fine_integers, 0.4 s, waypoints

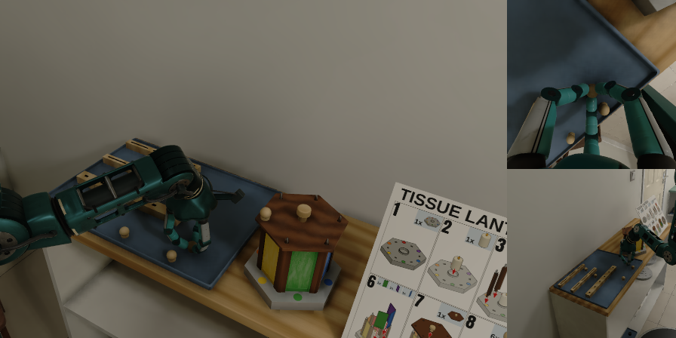R 296 -272 29, 0 0 -100, -94 35 0, 13, tips 0 -14 151, 13 8 152, -13 8 152. Base. Camera -337 -365 668, 82 -3 -57, 2 -100 8
29622,-27172,2873,17907,-25772,56,1290,0,-1353,15119,1330,768,15166,-1330,768,15181,0,0,0

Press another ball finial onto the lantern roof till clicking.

28930,-27768,6460,17595,-26045,-42,2955,0,1370,13421,-2147,-1234,12136,2227,-1281,12151,1,1,4
